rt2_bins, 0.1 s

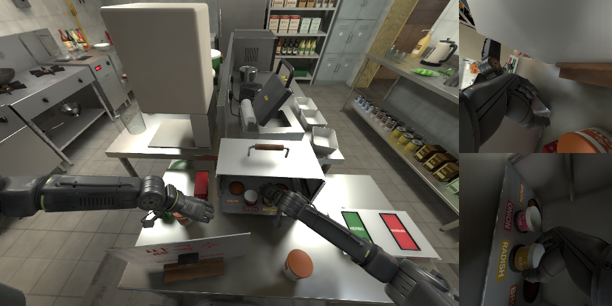R 516 -146 45, 37 -31 -88, 65 76 1, 43, tips 12 10 104, 18 65 105, 3 66 105, -11 64 102, -23 61 92. L 387 119 124, 37 -7 -93, 29 95 5, 50, tips 12 -8 105, 18 -70 106, 3 -70 106, -11 -70 102, -23 -72 92. Base. Camera 135 4 671, 72 4 -70, 5 -100 0

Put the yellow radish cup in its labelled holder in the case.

0 128 128 126 128 128 128 167 128 128 128 128 128 128 128 128 128 128 128 128 128 128 128 128 128 128 128 128 128 98 128 128 128 128 128 128 128 128 128 128 128 128 128 128 128 128 128 128
